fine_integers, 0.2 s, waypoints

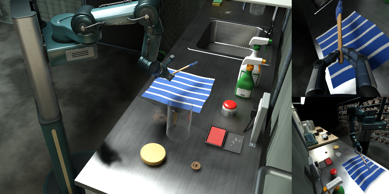R 482 -137 123, 66 40 -63, 29 -92 -28, 1, tips 0 -7 122, 10 8 123, -10 9 123. Camera -55 -1186 918, 29 73 -62, 93 -37 0
48192,-13691,12321,-25325,-2204,-10833,133,0,-737,12173,967,797,12252,-967,873,12264

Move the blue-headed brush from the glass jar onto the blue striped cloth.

48215,-13666,9761,-25317,-2201,-10842,0,0,725,11403,967,-216,11771,-967,-353,11733
